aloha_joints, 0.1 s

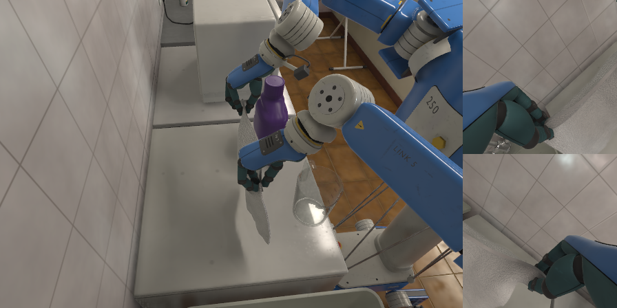R joints 95 60 -73 113 71 -84 81, 570 -93 308, 0 0 -100, 100 -9 0, 0, tips 14 38 125, 22 51 126, 5 53 126. L joints 91 67 -70 115 72 -79 71, 571 127 309, 0 0 -100, -100 0 0, 1, tips 16 -33 125, 21 -48 125, 6 -50 125. Torso joints 652. Base. Camera 653 447 763, -7 -66 -75, -99 10 0
[1.591, 1.164, -1.223, 2.011, 1.250, -1.385, 1.242, 0.01, 0.016, -0.033, 0.125, 0.021, -0.048, 0.125, 0.006, -0.050, 0.125, 1.665, 1.052, -1.279, 1.977, 1.233, -1.458, 1.405, 0.00, 0.014, 0.038, 0.125, 0.022, 0.051, 0.126, 0.005, 0.053, 0.126, 0.652, 0.000, 0.000, 0.000]

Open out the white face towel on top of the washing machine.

[1.592, 1.164, -1.222, 2.010, 1.251, -1.385, 1.241, 0.00, 0.019, -0.068, 0.109, 0.018, -0.026, 0.113, 0.005, -0.038, 0.119, 1.665, 1.051, -1.279, 1.976, 1.233, -1.458, 1.408, 0.00, 0.019, 0.072, 0.107, 0.018, 0.028, 0.114, 0.005, 0.041, 0.119, 0.653, 0.000, 0.000, 0.000]
